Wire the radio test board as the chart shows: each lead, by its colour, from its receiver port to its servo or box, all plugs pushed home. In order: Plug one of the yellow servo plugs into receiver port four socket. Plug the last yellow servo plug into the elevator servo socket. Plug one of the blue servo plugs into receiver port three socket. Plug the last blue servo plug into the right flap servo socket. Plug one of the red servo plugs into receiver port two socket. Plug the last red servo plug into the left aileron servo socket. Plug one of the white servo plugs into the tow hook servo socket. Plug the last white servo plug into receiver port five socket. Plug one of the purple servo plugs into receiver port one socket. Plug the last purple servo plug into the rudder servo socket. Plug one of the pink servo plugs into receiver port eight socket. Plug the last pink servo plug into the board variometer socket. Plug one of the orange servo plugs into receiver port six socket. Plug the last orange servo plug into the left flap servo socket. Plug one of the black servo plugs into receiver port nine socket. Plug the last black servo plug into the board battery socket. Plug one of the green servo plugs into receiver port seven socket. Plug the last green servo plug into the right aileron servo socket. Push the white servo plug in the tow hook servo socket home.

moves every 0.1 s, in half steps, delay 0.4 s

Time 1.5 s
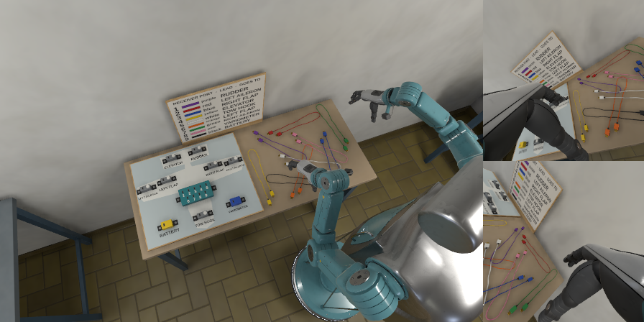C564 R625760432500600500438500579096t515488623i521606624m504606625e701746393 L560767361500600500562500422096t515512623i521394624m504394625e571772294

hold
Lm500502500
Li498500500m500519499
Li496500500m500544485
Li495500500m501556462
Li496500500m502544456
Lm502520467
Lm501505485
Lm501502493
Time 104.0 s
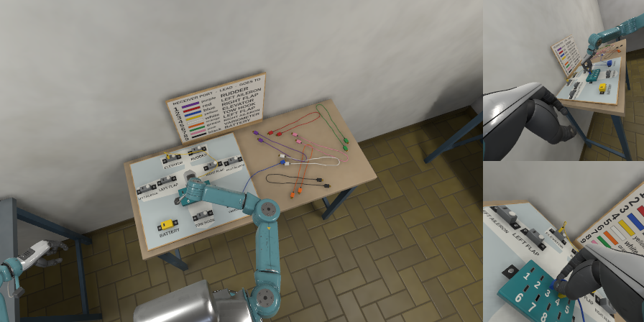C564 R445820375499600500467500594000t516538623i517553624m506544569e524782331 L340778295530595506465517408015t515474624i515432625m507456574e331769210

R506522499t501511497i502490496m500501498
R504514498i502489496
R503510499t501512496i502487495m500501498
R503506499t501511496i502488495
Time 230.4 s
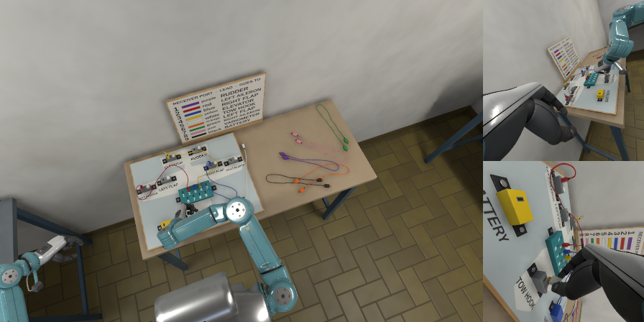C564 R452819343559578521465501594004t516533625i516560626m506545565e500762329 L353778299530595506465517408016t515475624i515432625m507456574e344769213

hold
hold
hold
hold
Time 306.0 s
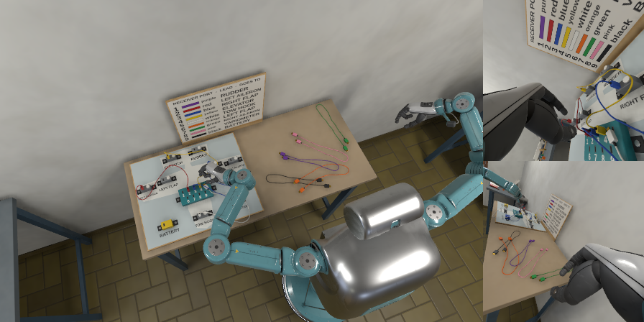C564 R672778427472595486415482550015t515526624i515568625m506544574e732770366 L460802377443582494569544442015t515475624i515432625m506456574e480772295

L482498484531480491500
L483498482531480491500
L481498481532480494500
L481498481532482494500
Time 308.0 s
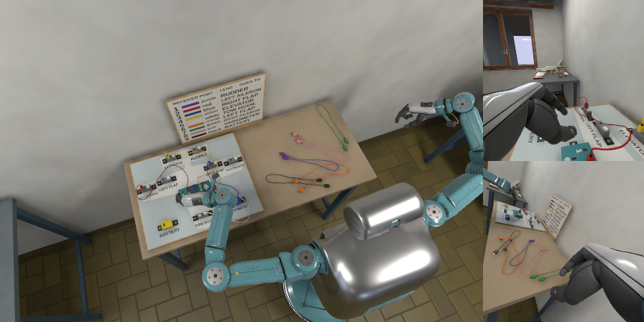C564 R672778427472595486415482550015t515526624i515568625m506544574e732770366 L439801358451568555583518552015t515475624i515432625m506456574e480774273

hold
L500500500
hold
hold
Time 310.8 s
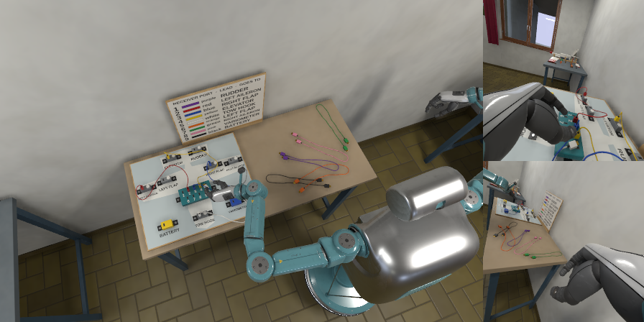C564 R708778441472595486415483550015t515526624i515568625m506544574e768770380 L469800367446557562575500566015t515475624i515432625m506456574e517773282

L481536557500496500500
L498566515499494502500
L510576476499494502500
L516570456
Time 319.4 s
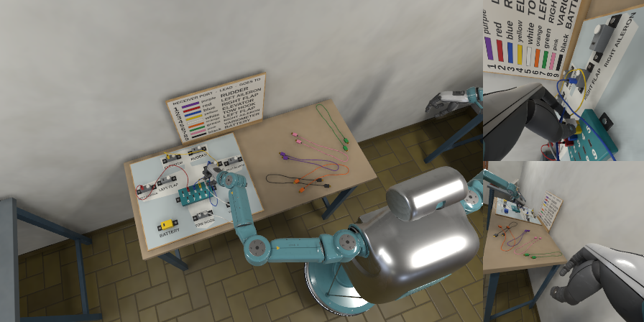C564 R708778441472595486415482550015t515526624i515568625m506544574e768770380 L460820381443581484536507407006t515471625i516445626m506455565e515775297

Lm500501500
Li501510497
Lm500500501
hold
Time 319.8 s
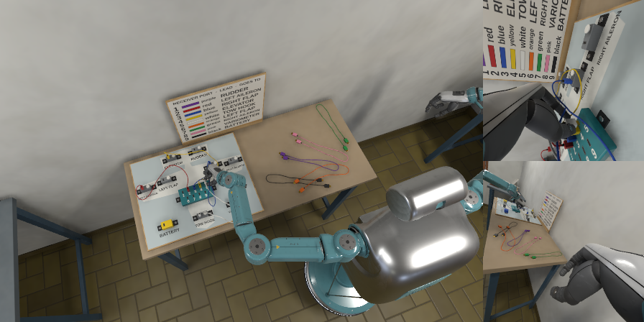C564 R708778441472595486415482550015t515526624i515568625m506544574e768770380 L460821381443580483534505406006t515471625i517445626m506455563e515775297

hold
hold
hold
L499506502500498496500
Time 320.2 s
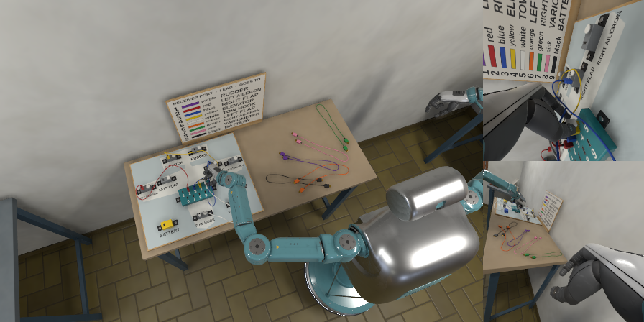C564 R708778441472595486415482550015t515526624i515568625m506544574e768770380 L460821381443580483534505406006t515471625i516445626m506455564e515775297

L498510503501496494500
L500510504500496496500
L501508503499496497500
L499506502495496497500
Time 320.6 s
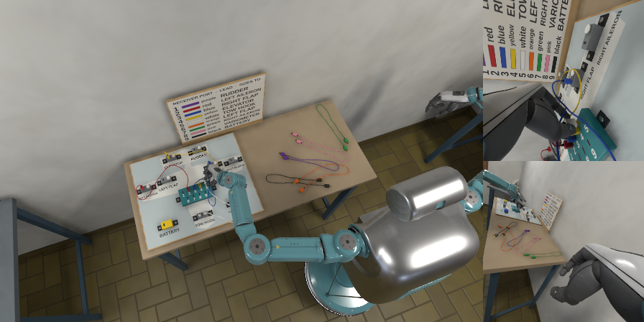C564 R708778441472595486415482550015t515526624i515568625m506544574e768770380 L460821381444581483535505406006t515471625i516445626m506455564e515775297

L499504502490498496500t501488497i502512496
L501502503503496502500t501487497i502513496
L503504499519494507500t501486496i502514495m500500499
L502504497516494505500t502484496i503515495
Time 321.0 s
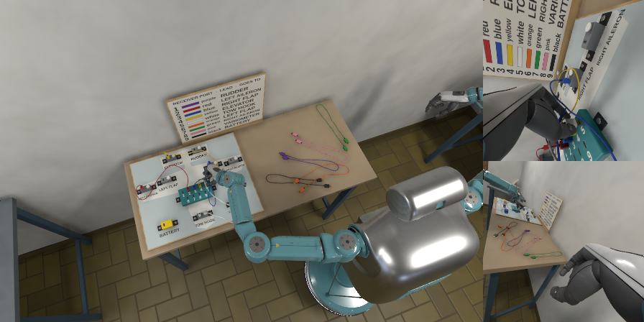C564 R708778441472595486415482550015t515526624i515568625m506544574e768770380 L460823382447582480538502408006t515471625i516445626m506455565e515776300

Lt503483496i503517494
L497506501494500499500t503483495m500500499
L499506502488502497500t503482495
L500504500490502496500
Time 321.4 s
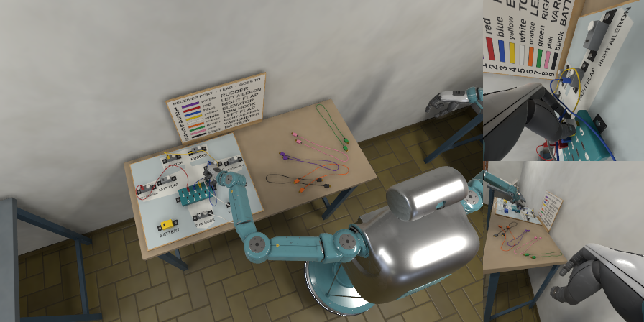C564 R708778441472595486415482550015t515526624i515568625m506544574e768770380 L460823382445582484541510409006t514471625i516446626m506455564e515776298

L498504499i503517494
hold
hold
hold
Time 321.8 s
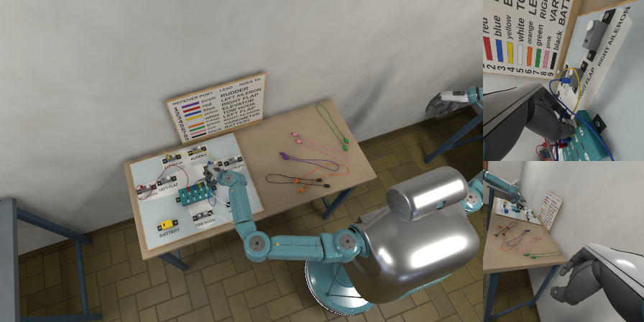C564 R708778441472595486415482550015t515526624i515568625m506544574e768770380 L460823382446582480541505409006t513471625i516447626m506455563e515776300

hold
L499506497506494499500t503478493i500520491
L498506496513486501500t504477493i501521491
L499506494516484501500
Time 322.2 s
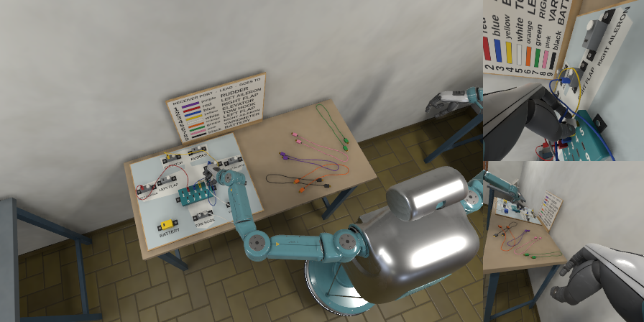C564 R708778441472595486415482550015t515526624i515568625m506544574e768770380 L460823382447582480540504409005t513471625i520447626m506455563e515776300

L499506494514484500500
L497508498502484497500e499494516
L497510501490486494500
L498510499487496494500
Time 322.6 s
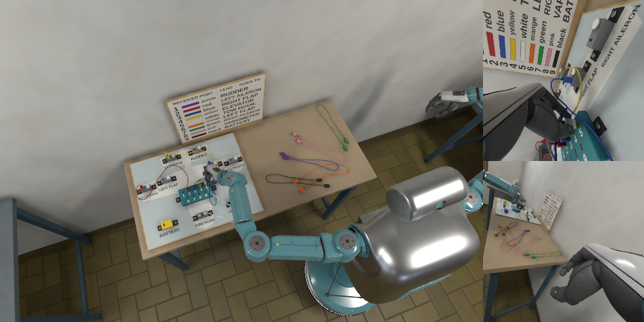C564 R708778441472595486415482550015t515526624i515568625m506544574e768770380 L460823382448584483547511413005t511471625i516446626m506455563e515776299

L500510496492508497500
L498510492505516503500
L497512489515518507500
L498512492515508507500
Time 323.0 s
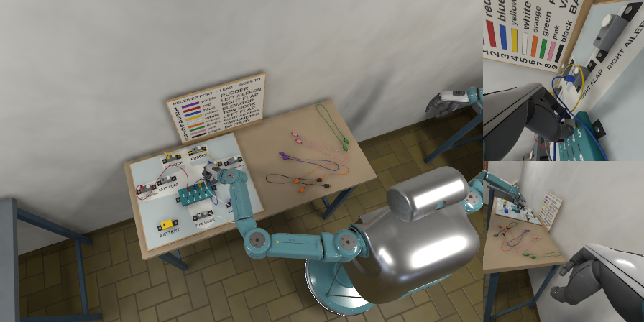C564 R708778441472595486415482550015t515526624i515568625m506544574e768769380 L460824382452584477554508416005t510470624i516446626m506455563e515775303

L496512495508496503500
L494514499493484496500
L496512500485480490500
L497512498490488494500
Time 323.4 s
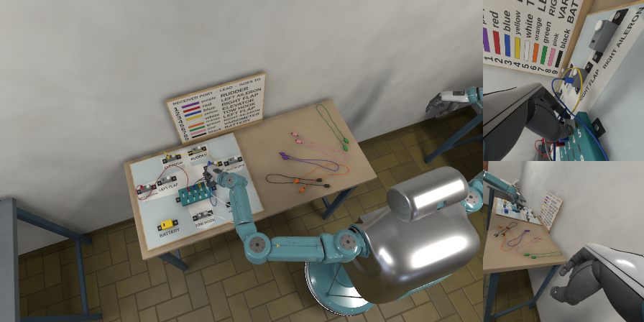C564 R708778441472595486415482550015t515526624i515568625m506544574e768769380 L460824382447584487545515412004t510470624i516446626m506455563e515776298

L497512493500502500500
L498508492502512501500
L497504493498516499500
L498504496494514499500
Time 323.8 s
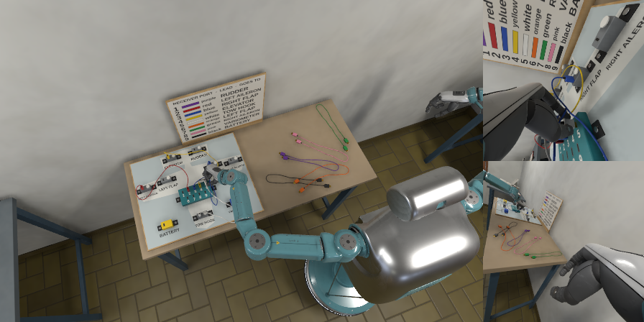C564 R708778441472595486415482550015t515526624i515568625m506544574e768769380 L460824383451584479554511416004t510470624i516446626m506455563e515776302

L498502496496512500500
hold
L497504498498502499500
hold
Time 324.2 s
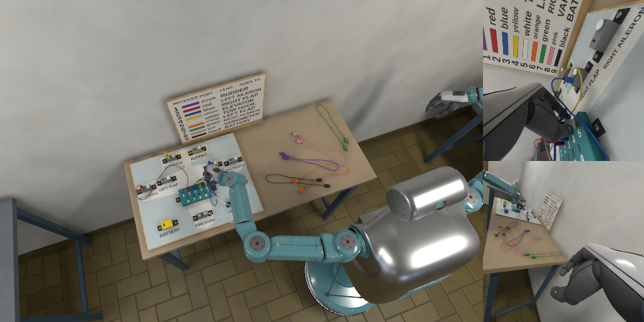C564 R708778441472595486415482550015t515526624i515568625m506544574e768769380 L460824382449584483546511412005t511470625i516446626m506455563e515776299

hold
hold
hold
L498506496506494501500t505477493i504523490
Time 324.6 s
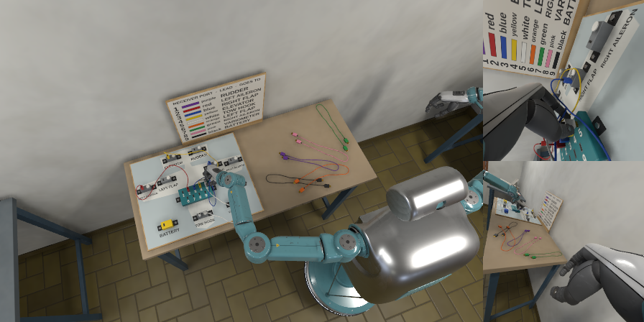C564 R708778441472595486415482550015t515526624i515568625m506544574e768769380 L460824382448584484543509410005t512470625i516446626m506455563e515775299

L499506494514488504500
L500508493518486504500t506476493
L499510494515484502500i504524490
L498510496499482497500
L498512499488482493500
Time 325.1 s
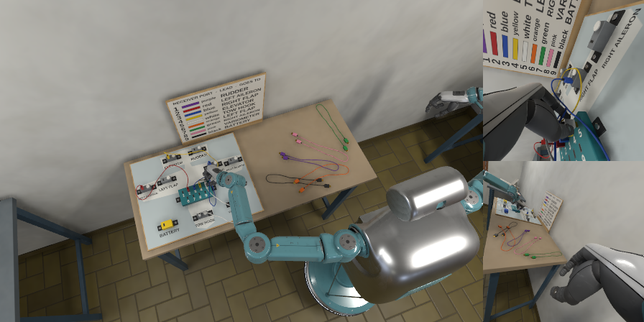C564 R708778441472595486415482550015t515526624i515568625m506544574e768769380 L460824382448584486546514412004t511470625i517446626m506455563e515776298

L499514497488496493500
L501514494492510497500
L500514488502514501500
L500516488510512504500
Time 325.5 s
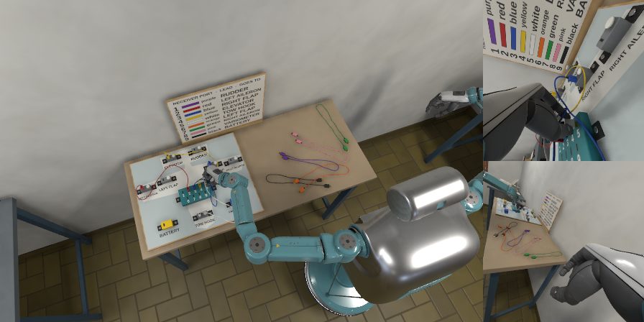C564 R708778441472595486415482550015t515526624i515568625m506544574e768769380 L461824382450585482556516419004t510470625i516446626m506455563e515776300

L499516487513512506500
L496518488513510506500
L495518490510502504500
L493518493506492501500
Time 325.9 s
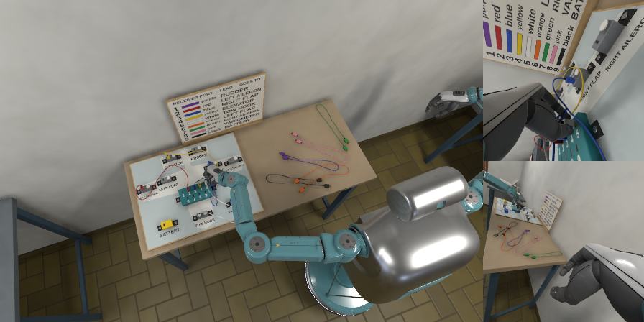C564 R708778441472595486415482550015t515526624i515568625m506544574e768769380 L461824382448585488549518415004t510469625i516446626m506455563e515776297

L493520496497486498500
L494518499488484493500
L494516499483484489500
L495516497483486489500
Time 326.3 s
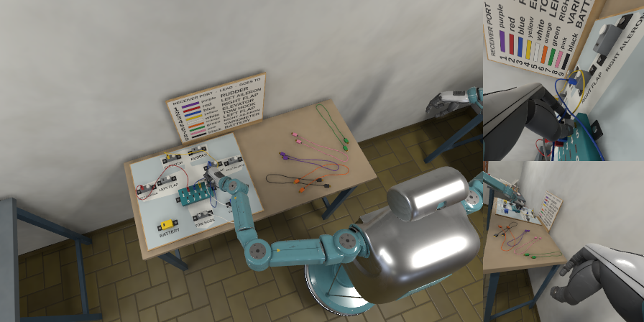C564 R708778441472595486415482550015t515526624i515568625m506544574e768769380 L461824381445583496546527415004t510470625i516446626m506455563e515776293

L496516495492494495500
L497514493500506500500
L496510491499514502500
L495508492496520500500
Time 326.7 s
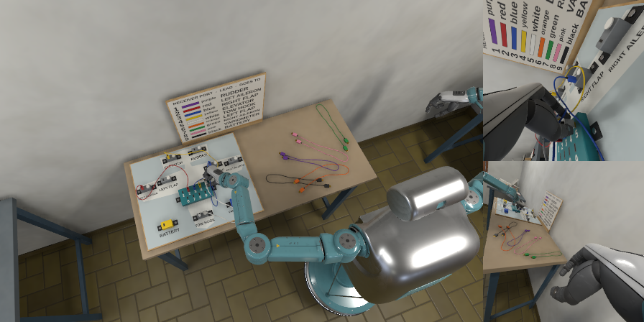C564 R708778441472595486415482550015t515526624i515568625m506544574e768769380 L461824382450585483556517419004t510470625i516446626m506455563e515777300

L496506495494518499500
L496504495494514499500
hold
hold
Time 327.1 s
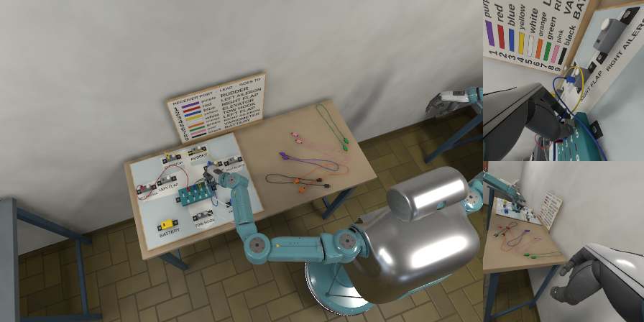C564 R708778441472595486415482550015t515526624i515568625m506544574e768769380 L461824382448585487550517415004t510470625i516446626m506455563e515777298

hold
hold
L497506498506492499500t506474491i505525489
L495508497513486499500
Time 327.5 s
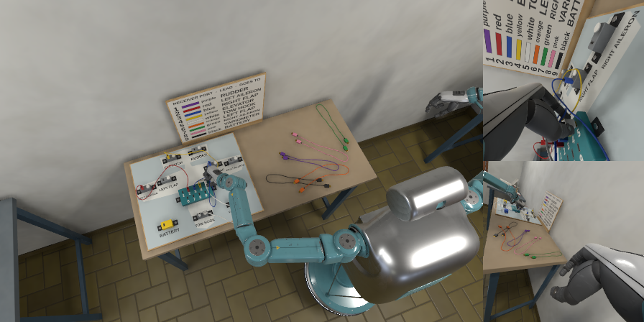C564 R708778441472595486415482550015t515526624i515568625m506544574e768769380 L461824382448585489543515411005t512470625i516446626m506455563e515776296

L495510497515482498500
L493510496512482496500t506474491
L494512499498480492500
L496514500484480488500
L500514500480496490500e499494532
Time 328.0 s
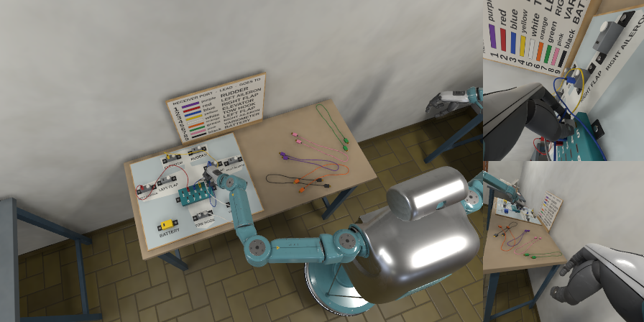C564 R708778441472595486415482550015t515526624i515568625m506544574e768769380 L460824382449586491551521416005t511471625i516447626m506455563e515777296

L500514496487514494500
L499514490500518500500
L497514489510516506500
L497516489514514508500
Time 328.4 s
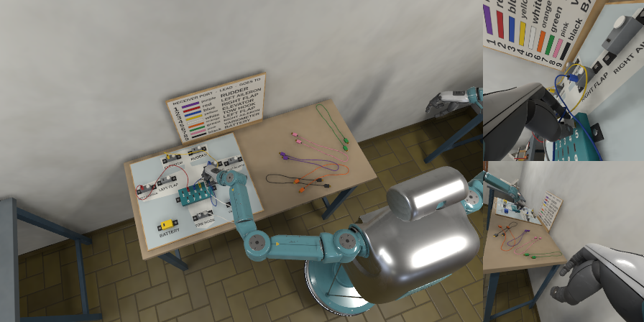C564 R708778441472595486415483550015t515526624i515568625m506544574e768770380 L460824382456588481559513420004t509470624i516446626m506455563e515776302

L496516491515512507500
L495518492512502503500
L494518494506494501500
L495518497497486498500
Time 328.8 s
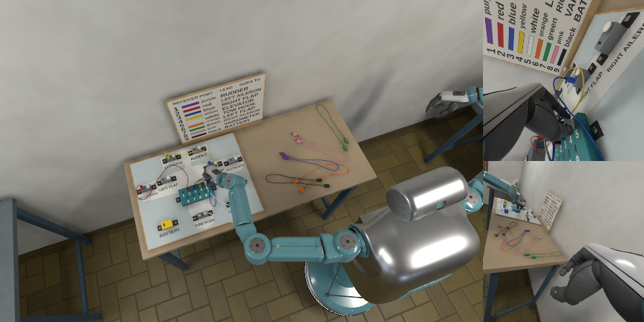C564 R708778441472595486415482550015t515526624i515568625m506544574e768770380 L460824382451587492548519415004t509469624i516446626m506455563e515776296

L494518499488482493500
L494518499483482489500
L495516497483484489500
L497516493493494496500
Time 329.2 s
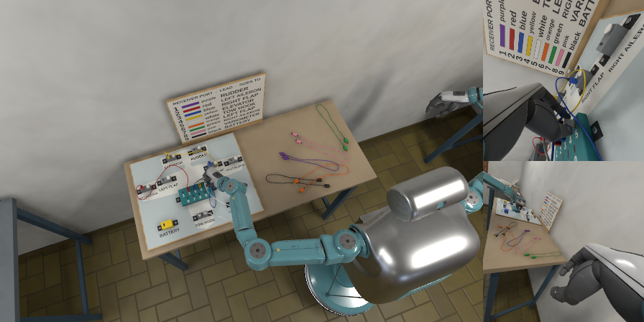C564 R708778441472595486415482550015t515526624i515568625m506544574e768770380 L460824382449586496549526416003t509469624i516446626m506455563e515776293

L498516492503506502500
L498512492503516502500
L497508493497522501500
L496506495494520499500
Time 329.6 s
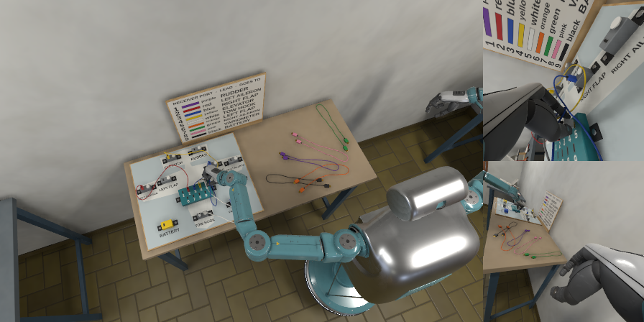C564 R708778441472595486415482550015t515526624i515568625m506544574e768770380 L460825382454588484559516420003t508469624i516446626m506455563e515776300

L495504497495514497500
L495504497497508498500
hold
hold
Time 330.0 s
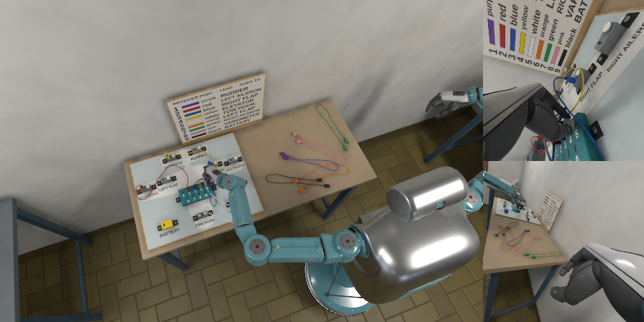C564 R708778441472595486415482550015t515526624i515568625m506544574e768770380 L460824382452587490548517414004t509469624i516446626m506455563e515776297

L498504496500504488500
L498500496502506478500t506482495i503517493m500500502
L497500498503508473500t505494498i501501498m500501507
L497500498504510472500t504502500i499490499m500501507
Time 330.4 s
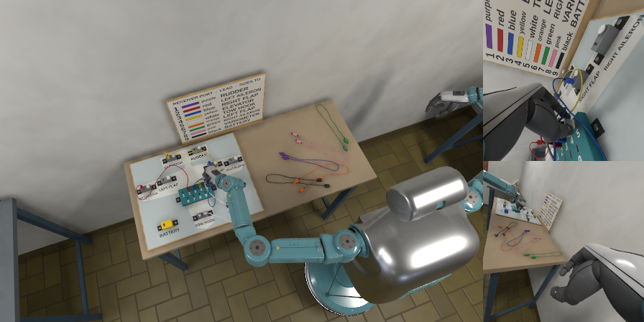C564 R708778441472595486415482550015t515526624i515568625m506544574e768770380 L460824382452587491544515412004t510470624i516446626m506455563e515776296

L496500500504510472500t504504500i499488499
L494498499504508472500i499489498m500500502
L493490496503508473500t502503500i499491499m500500503
L493482493504508474500t500501500m500500503
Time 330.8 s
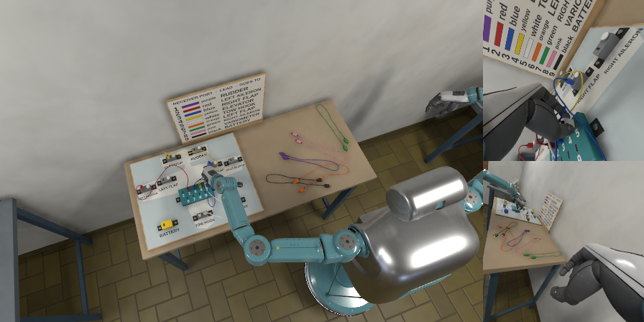C564 R708778441472595486415482550015t515526624i515568625m506544574e768770380 L460824381468595494541508409005t513469624i516442626m506456568e515775297

L491480492504508474500m500500503
L493482493504508474500t500492499i501502500
L496488495503506483500t501484496i502512498m500500498
Lt502478493i503519495m500500497
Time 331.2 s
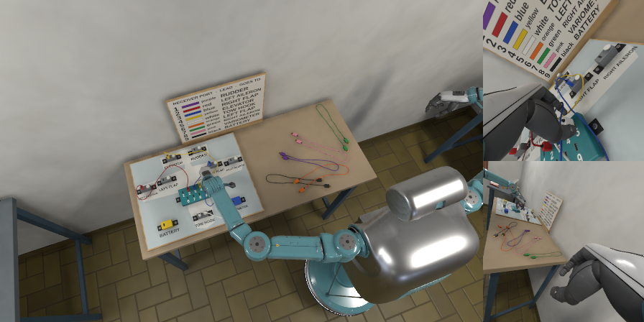C564 R708778441472595486415482550015t515526624i515568625m506544574e768770380 L460822381488599498537503407015t516473624i515431624m506456572e515775301

Lm500500497
Lt499513503i499494503m500500502
Lt498519505i497488504m500500502
Lt498521505i497486504
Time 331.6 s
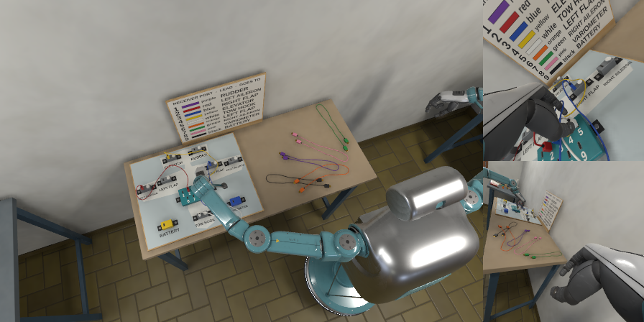C564 R708778441472595486415482550015t515526624i515568625m506544574e768770380 L459820380500600501533501406000t516460621i517440623m506456571e515775306

Lt499509502i499495501m500500502
Lt500501500i500500501
Li500502500
hold
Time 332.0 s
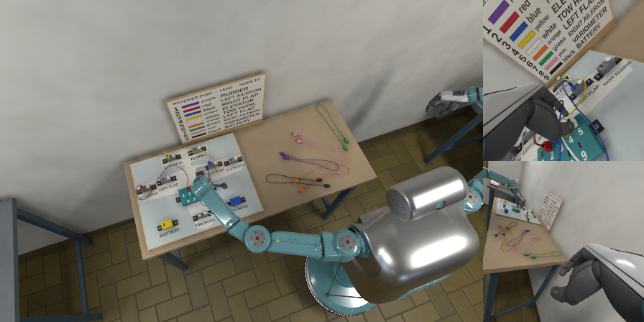C564 R708778441472595486415482550015t515526624i515568625m506544574e768770380 L459820380500600500533500406012t515472624i515433625m506456572e515775306

Lt500499500i500501499
Lt500499500
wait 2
L497502501t500495500i500504500
L494502501
Lt500495500i500504500
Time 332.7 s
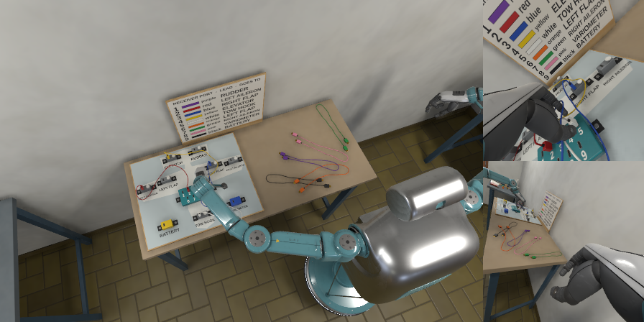C564 R708778441472595486415482550015t515526624i515568625m506544574e768770380 L459820380500600500533500406013t515473625i515434625m507457574e515775306

Lt500495500i501505500
Lt500495500
Lt500498500i500503500
L500504500t501484495i502515495m500500499
L500506500t500499500i500502500m499500500
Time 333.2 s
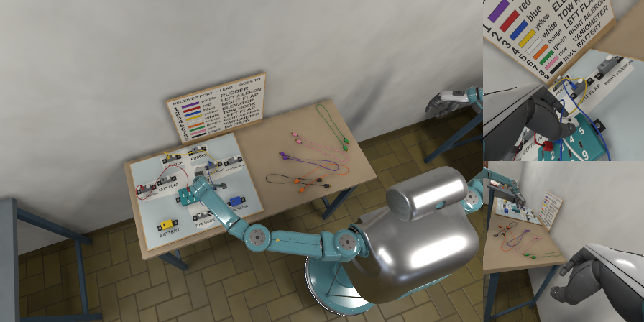C564 R708778441472595486415482550015t515526624i515568625m506544574e768770380 L458820380500600500533500406006t515468625i515438625m507457574e515775307

L501506498t500491497i501508497m500500499
L503508499498500499500t501487495i502512495m500500497
L504512498497500498500t501488496i502511496
L504514498494500499500t501491497i502509497m500500497
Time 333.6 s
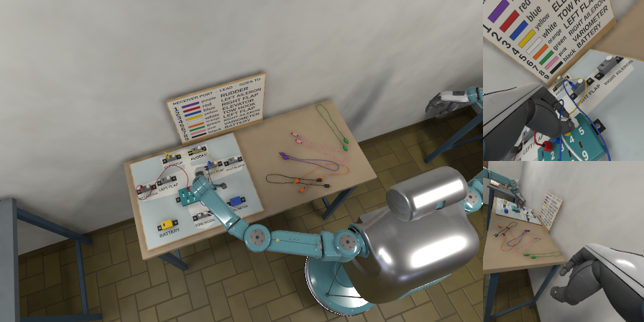C564 R708778441472595486415482550015t515526624i515568625m506544574e768770380 L458820380500600500533501406000t516461624i516445624m507456574e515775307

L503518495500500500500t500494498i501506498m500500497
L501522494503500502500t500493498i501508498m500500497
L499526494498500499500m500500497
L498528496490500496500t500494498i501507498m500500497
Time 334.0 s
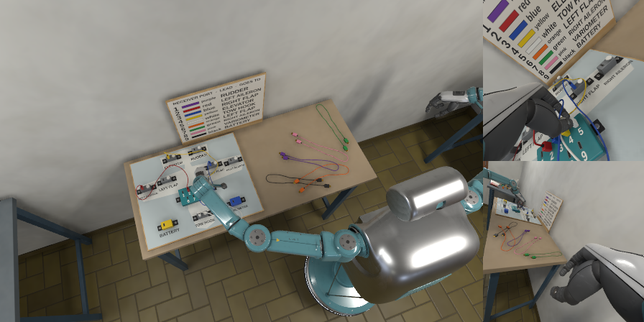C564 R708778441472595486415482550015t515526624i515568625m506544574e768770380 L459820380500600500533500406000t516460623i516445624m506456571e515775307

L498530496492502497500t500495499i501505498m500500497
L499526494498500499500t500497499i501504499m500500497
L499518494t500498500i500502500
L499514497t500499500i500502500m500500501
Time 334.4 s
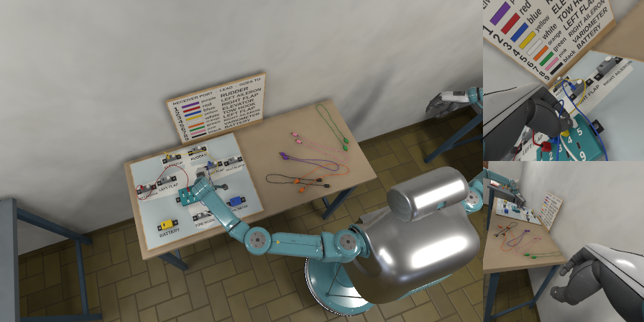C564 R708778441472595486415482550015t515526624i515568625m506544574e768770380 L459821380499600502533503406000t516460623i516445625m506456568e515775305

L499510497t499500500i500501500m500500503
L499506497t500499500m500500504
Lm500500503
Lt500499500m500500503
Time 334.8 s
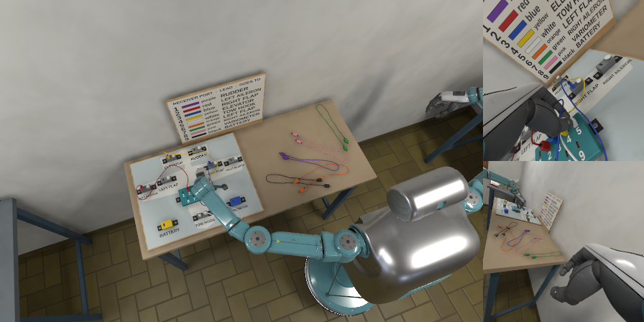C564 R708778441472595486415482550015t515526624i515568625m506544574e768770380 L459822380500600501533501406000t516460624i516445625m507456565e515775306

L499506497
Li500501500m500500502
Lt499500500i500501500m500500502
L499502497t500503500i500497500
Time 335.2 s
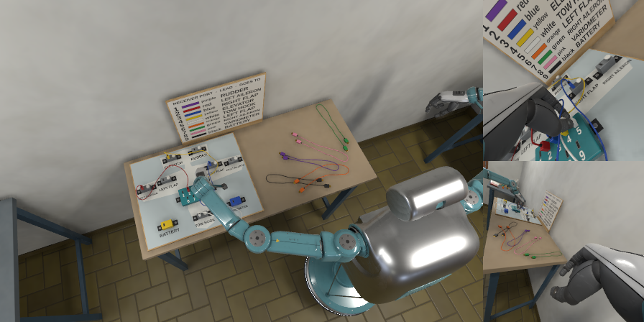C564 R708778441472595486415482550015t515526624i515568625m506544574e768770380 L459821380500600500533500406000t516461624i516444625m507456570e515775306

L498500499t499509500i499492500m500500502
L498498499t500512500i499489500m500500502
L500496500t500511500i499489500
L500492500i499494500m500500502
L500488500i500497500e501488498
L500480500
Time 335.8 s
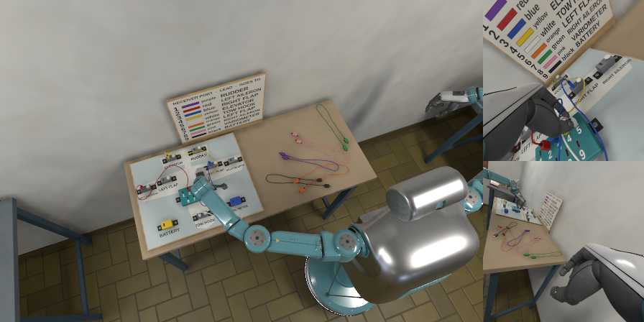C564 R708778441472595486415483550015t515526624i515568625m506544574e768770380 L459821379500600500533500406005t515468624i516438625m507456573e515775306

L500472500
L502470501
L502470501
L501468503
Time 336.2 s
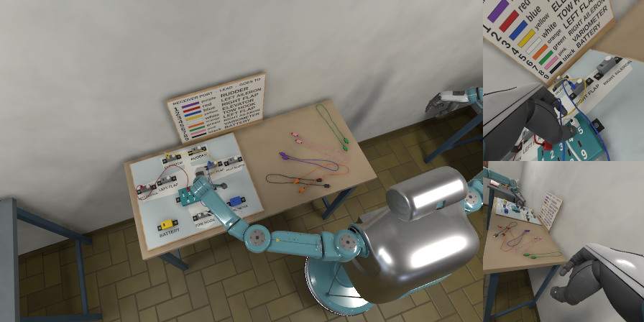C564 R708778441472595486415482550015t515526624i515568625m506544574e768769380 L459819379500600500533500406015t515474624i515432625m507456575e515773306

L501466503
L501462503
L502462501
L500460500
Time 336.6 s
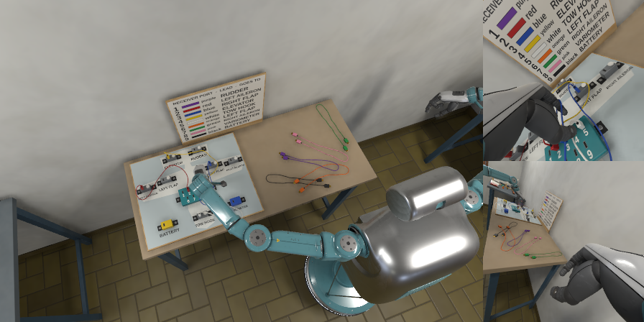C564 R708778441472595486415483550015t515526624i515568625m506544574e768769380 L459812379500600500533500406015t515474624i515433625m507456575e515771307

L499464497
L501478498
L500492500
hold
